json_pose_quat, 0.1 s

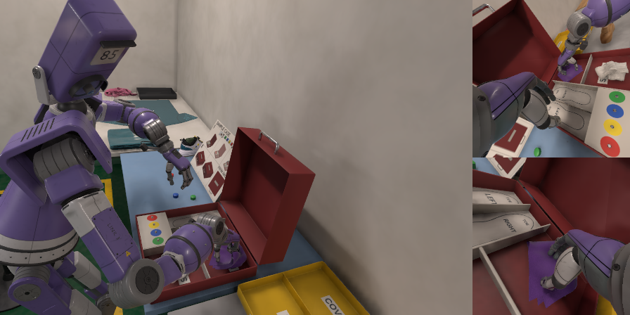R 482 -142 22, 0 0 -100, 90 43 0, 50, tips 15 14 124, 24 79 125, 6 79 125, -10 40 66. L 362 98 194, 0 0 -100, -77 64 0, 34, tips 15 -22 124, 24 -71 125, 7 -72 125, -10 -40 66. Base. Camera 137 -867 806, 39 81 -44, 92 -39 10
{"right": {"position": [0.482, -0.142, 0.022], "rotation": [0.001, 0.534, 0.846, -0.002], "gripper": 0.050, "thumb": [0.015, 0.014, 0.124], "index": [0.024, 0.079, 0.125], "middle": [0.006, 0.079, 0.125], "ring": [-0.010, 0.040, 0.066]}, "left": {"position": [0.362, 0.098, 0.194], "rotation": [0.001, 0.423, -0.906, 0.000], "gripper": 0.034, "thumb": [0.015, -0.022, 0.124], "index": [0.024, -0.071, 0.125], "middle": [0.007, -0.072, 0.125], "ring": [-0.010, -0.040, 0.066]}, "base": [0.000, 0.000, 0.000]}

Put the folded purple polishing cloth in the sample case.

{"right": {"position": [0.481, -0.143, 0.021], "rotation": [0.001, 0.523, 0.852, -0.002], "thumb": [0.015, 0.014, 0.125], "index": [0.024, 0.080, 0.125], "middle": [0.006, 0.080, 0.125]}, "left": {"position": [0.363, 0.098, 0.194], "index": [0.024, -0.071, 0.126], "middle": [0.007, -0.071, 0.125]}}
